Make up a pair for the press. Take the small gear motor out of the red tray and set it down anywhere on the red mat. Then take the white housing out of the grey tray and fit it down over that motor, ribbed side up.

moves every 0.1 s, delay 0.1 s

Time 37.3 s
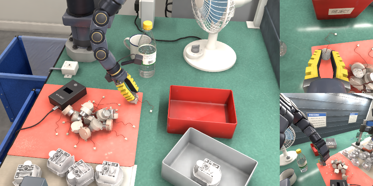C543 R494668432554583484472500404021e489586454

hold
hold
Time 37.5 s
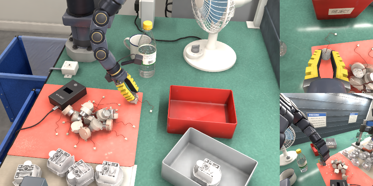C543 R494668432554583484472500404021e489586454

hold
hold
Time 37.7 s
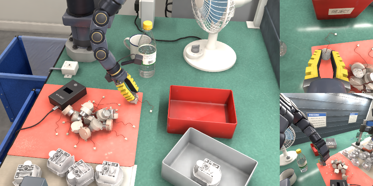C543 R494668432554583484472500404021e489586454

hold
hold
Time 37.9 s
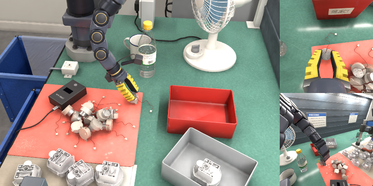C543 R494668432554583484472500404021e489586454

hold
hold
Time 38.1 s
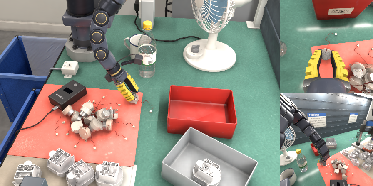C543 R494668432554583484472500404021e489586454

hold
hold
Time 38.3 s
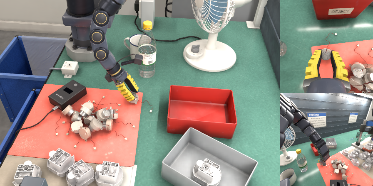C543 R494668432554583484472500404021e489586454

hold
hold
